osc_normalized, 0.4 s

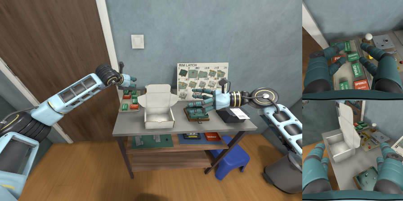R 538 -138 144, 30 89 -34, 95 -32 0, 112, tips 19 -66 131, 19 66 131, -19 66 131, -19 -66 131. L 679 212 135, 81 -11 -58, -8 -99 7, 30, tips 19 23 130, 19 -23 130, -19 -23 130, -19 23 130. Base. Camera 140 11 429, 79 10 -61, 13 -99 0

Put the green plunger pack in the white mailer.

[0.000, -0.004, 0.001, 0.002, -0.006, 0.003, -1.00, 0.000, 0.000, 0.000, 0.000, 0.000, 0.000, 0.000, 0.000, 0.000, 0.000, 0.000, 0.000, 0.381, 0.044, -0.196, 0.089, 0.110, 0.188, 0.29, 0.000, 0.000, 0.000, 0.000, 0.000, 0.000, 0.000, 0.000, 0.000, 0.000, 0.000, 0.000, 0.000, 0.000, 0.000]
